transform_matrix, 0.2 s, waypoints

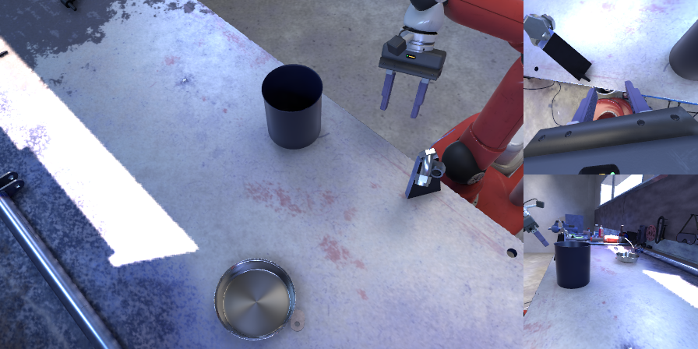R 293 -98 1000, 50 26 -82, 35 -93 -8, 50. Camera 851 208 1823, -28 -41 -87, -73 68 -9
matrix: 0.790 0.352 0.501 0.293 0.249 -0.932 0.262 -0.098 0.560 -0.082 -0.825 1.000; gripper: 0.050

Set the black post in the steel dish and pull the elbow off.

matrix: 0.706 0.445 0.551 0.301 0.277 -0.889 0.364 -0.087 0.652 -0.104 -0.751 1.009
